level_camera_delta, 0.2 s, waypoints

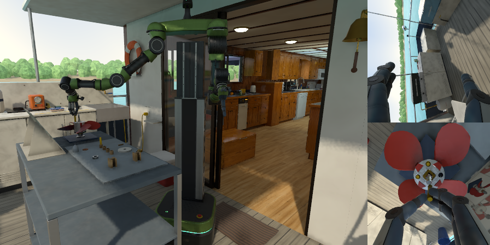R -813 263 1644, 0 100 1, -9 1 -100, 2, tips 0 -11 146, 12 8 147, -12 8 147. L 225 125 1182, -1 37 -93, 1 93 37, 126, tips 0 75 145, 12 -74 147, -12 -74 147. Base. Camera 456, 0 20 98, 100 0 0

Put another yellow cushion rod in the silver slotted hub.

R500507499500500500498t500502500i500499500m500498499 L500500500500500500500i500500500m500500500 B500500500
